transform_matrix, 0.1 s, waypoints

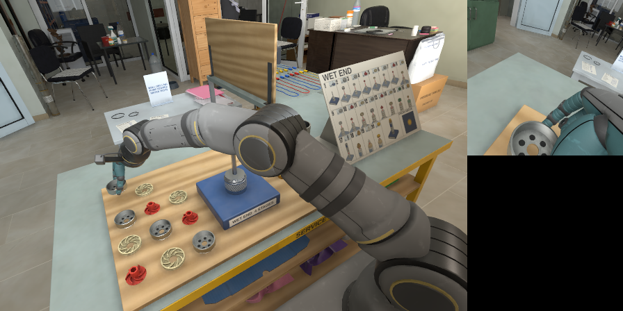R 632 345 853, 0 42 -91, 100 1 0, 32, tips 13 7 105, 12 67 105, 5 37 53. Base. Camera 7 295 1273, 74 -37 -56, -49 -87 -7
matrix: -0.008 1.000 -0.002 0.632 0.906 0.008 0.423 0.345 0.423 0.001 -0.906 0.853; gripper: 0.032; thumb: 0.013 0.007 0.105; index: 0.012 0.067 0.105; middle: 0.005 0.037 0.053
base: 0.000 0.000 0.000

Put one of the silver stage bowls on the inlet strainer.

matrix: -0.009 1.000 -0.003 0.612 0.910 0.009 0.414 0.310 0.414 0.001 -0.910 0.903; gripper: 0.017; thumb: 0.013 0.017 0.104; index: 0.014 0.058 0.104; middle: 0.005 0.038 0.052
